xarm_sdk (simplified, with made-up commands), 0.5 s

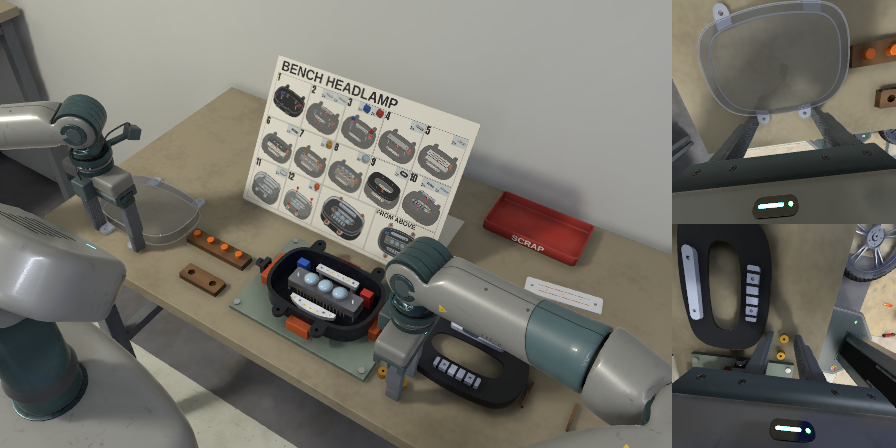R 445 -177 16, 0 0 -100, -99 -10 0, 38. L 365 431 14, 0 -1 -100, 10 -99 1, 98. Camera -15 -396 840, 57 44 -70, 63 -78 2
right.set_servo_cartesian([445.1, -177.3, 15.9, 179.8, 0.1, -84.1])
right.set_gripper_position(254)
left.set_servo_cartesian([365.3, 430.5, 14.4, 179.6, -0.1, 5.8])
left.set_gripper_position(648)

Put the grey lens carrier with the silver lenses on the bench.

right.set_servo_cartesian([446.9, -173.6, 61.1, 179.9, 0.1, -83.9])
left.set_servo_cartesian([365.4, 430.5, 14.8, 179.6, -0.3, 5.8])
left.set_gripper_position(581)
